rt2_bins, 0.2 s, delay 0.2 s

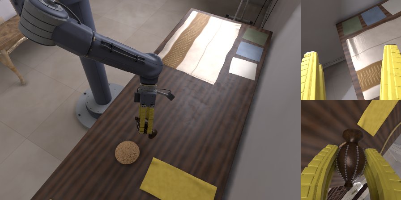R 735 -274 93, 34 -51 -79, 59 -54 60, 48. L 453 713 280, 82 7 -57, -6 -98 -20, 110. Camera 977 -545 778, -37 46 -81, 77 64 2

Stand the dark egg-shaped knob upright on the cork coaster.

0 127 99 120 108 145 133 164 128 128 128 128 128 128 0
